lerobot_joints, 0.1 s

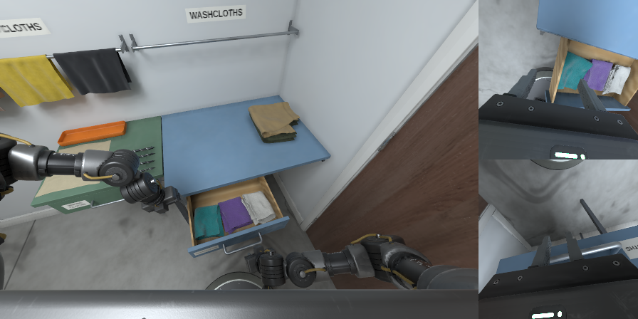R joints 27 26 -102 108 8 -71 78, 282 -62 701, 36 18 -91, -31 95 7, 29. L joints 81 46 -115 121 -52 -28 -5, 420 258 863, 17 -15 -97, 30 -93 19, 81. Torso joints 812. Base. Head 0 50. Camera 127 0 1503, 64 0 -77, 0 -100 0
{"right_j1.pos": 26.6, "right_j2.pos": 25.9, "right_j3.pos": -102.1, "right_j4.pos": 108.1, "right_j5.pos": 7.7, "right_j6.pos": -71.2, "right_j7.pos": 78.2, "right_grip.pos": 27, "left_j1.pos": 80.5, "left_j2.pos": 46.5, "left_j3.pos": -115.1, "left_j4.pos": 121.2, "left_j5.pos": -52.4, "left_j6.pos": -27.8, "left_j7.pos": -5.3, "left_grip.pos": 74, "t1.pos": 812.3, "forward.pos": 0.0, "left.pos": 0.0, "turn_left.pos": 0.0, "pan.pos": 0.0, "tilt.pos": 50.3}

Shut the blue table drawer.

{"right_j1.pos": 25.8, "right_j2.pos": 25.8, "right_j3.pos": -99.8, "right_j4.pos": 107.6, "right_j5.pos": 5.5, "right_j6.pos": -70.9, "right_j7.pos": 78.4, "right_grip.pos": 27, "left_j1.pos": 80.5, "left_j2.pos": 46.4, "left_j3.pos": -115.1, "left_j4.pos": 121.2, "left_j5.pos": -52.4, "left_j6.pos": -27.8, "left_j7.pos": -5.3, "left_grip.pos": 74, "t1.pos": 812.3, "forward.pos": 0.0, "left.pos": 0.0, "turn_left.pos": 0.0, "pan.pos": 0.1, "tilt.pos": 50.3}
